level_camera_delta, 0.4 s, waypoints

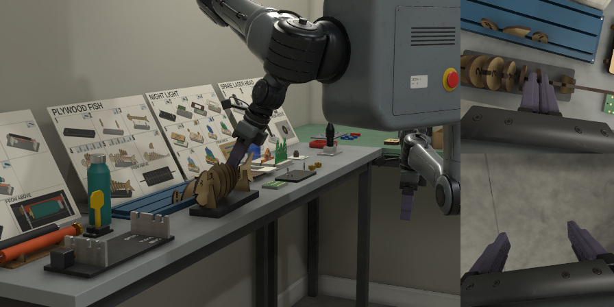R 496 509 2098, -4 100 8, 28 -6 96, 94. L 7 349 1994, -44 88 19, 40 0 92, 5. Base. Camera 1321, 0 16 99, 100 1 0

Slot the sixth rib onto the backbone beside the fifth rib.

L500508500500500500495 B500500500
